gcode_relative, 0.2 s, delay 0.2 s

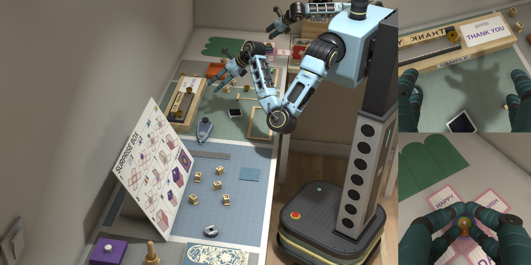R 609 -324 103, 67 -11 -73, -16 -99 0, 0, tips 19 -5 130, 19 8 131, -19 12 131, -19 -13 132. L 471 291 152, 64 9 -77, 14 -99 0, 112, tips 19 66 131, 19 -66 131, -19 -66 131, -19 66 131. Base. Camera -641 1844 1208, 51 -64 -57, -79 -62 0

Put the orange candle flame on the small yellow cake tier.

T1 G91 G1 X0.0 Y0.4 Z-0.4 A0.1 B0.2 C0.0 S0.0
